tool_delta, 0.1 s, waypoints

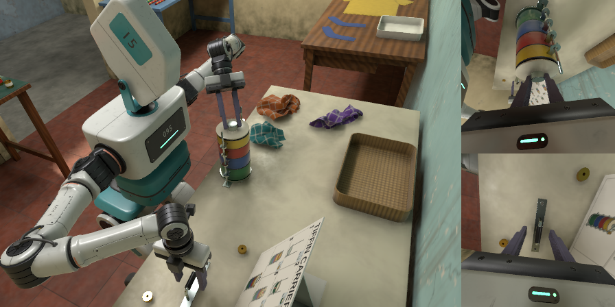R -156 806 409, 0 100 0, 93 0 -37, 60. L -35 632 854, 13 71 -69, 98 0 19, 35. Base. Camera 855, -4 66 75, 100 6 0

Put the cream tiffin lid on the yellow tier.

R500500500 L503500503500500500489 B500500500
